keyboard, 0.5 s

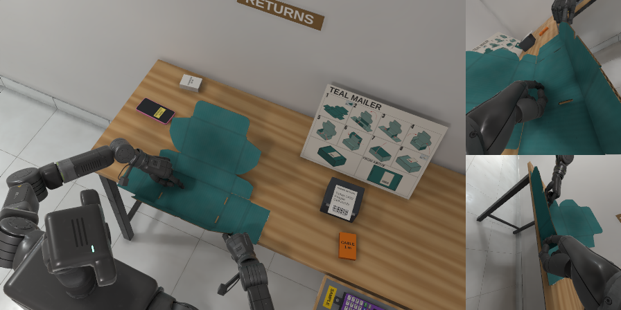R 98 1443 535, 21 92 35, -55 -18 82, 0, tips 33 78 95, 29 110 121, 5 40 64, -10 38 59, -22 38 55. L -164 1457 780, 16 99 1, -98 15 8, 0, tips 32 -78 95, 29 -110 122, 5 -40 64, -10 -38 59, -22 -38 54. Base. Camera 2257, 4 85 53, 100 -5 0

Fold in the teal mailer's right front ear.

R> a4 r17 w46 k12 q10 j11 index 1 -1 0 L> index -1 -1 0
